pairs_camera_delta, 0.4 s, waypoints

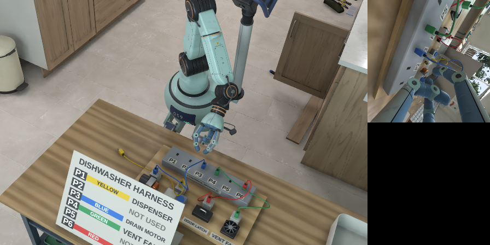R 74 106 1569, -39 91 -13, -25 -24 -94, 26, tips 0 29 102, 15 9 147, -15 8 147. Base. Camera 1333, 9 -68 -72

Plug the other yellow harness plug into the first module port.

position x=-84 y=-16 z=-3 rotation rx=+16.8 ry=-16.0 rz=+18.6 grip=-1 thumb thumb_x=+0 thumb_y=+0 thumb_z=+0 index index_x=+0 index_y=+0 index_z=+0 middle middle_x=+0 middle_y=+0 middle_z=+0 | base forward=+0 left=+0 turn_left=+0.0
